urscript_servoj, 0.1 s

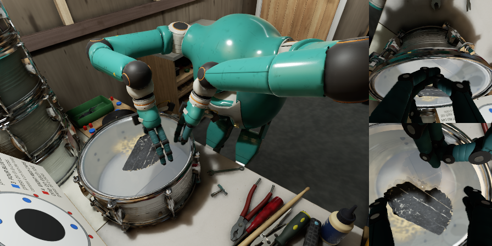R joints 110 47 -70 106 93 -86 13, 456 -14 916, 4 11 -99, 32 94 12, 126, tips 0 -92 136, 12 74 146, -12 74 147. L joints 129 59 -95 139 -108 60 157, 391 26 914, 34 -28 -90, 74 67 7, 0, tips 0 -3 139, 12 10 138, -12 1 144. Torso joints 402. Base. Camera 718 377 1378, -55 -54 -64, -66 75 -7
servoj([1.9274, 0.8201, -1.2195, 1.8544, 1.6305, -1.5088, 0.2184]) # right
rq_move(0) # right
set_thumb([0.000, -0.092, 0.136]) # right
set_index([0.012, 0.074, 0.146]) # right
set_middle([-0.012, 0.074, 0.147]) # right
servoj([2.2577, 1.0375, -1.6613, 2.4260, -1.8904, 1.0510, 2.7333]) # left
rq_move(255) # left
set_thumb([0.000, -0.003, 0.139]) # left
set_index([0.012, 0.010, 0.138]) # left
set_middle([-0.012, 0.001, 0.144]) # left
set_torso([0.402])
set_base([0.000, 0.000, 0.0000])

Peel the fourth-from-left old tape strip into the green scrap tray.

servoj([1.9021, 0.8057, -1.2151, 1.8452, 1.5935, -1.4483, 0.2150]) # right
set_thumb([0.000, -0.051, 0.152]) # right
servoj([2.2277, 1.0295, -1.6816, 2.4190, -1.9185, 1.0382, 2.7341]) # left
set_thumb([0.000, -0.017, 0.131]) # left
set_index([0.012, 0.015, 0.137]) # left
set_middle([-0.012, 0.016, 0.136]) # left
set_torso([0.401])
set_base([0.000, 0.000, 0.0004])
